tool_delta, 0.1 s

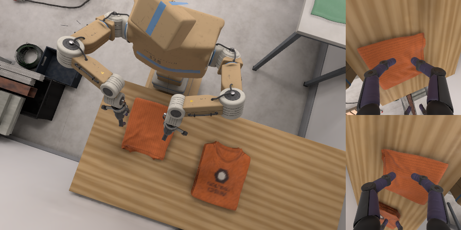R -250 1019 84, -4 96 -28, 13 29 95, 34, tips 0 -25 146, 0 25 146. L -22 1019 11, -13 96 -25, -45 -28 -85, 33, tips 0 25 146, 0 -25 147. Base. Camera 1216, 0 99 10, 100 0 0

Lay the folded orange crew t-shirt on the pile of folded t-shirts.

R498507494498500500499t500500500i500500500 L499493494503500500501t500500500i500500500 B500500500
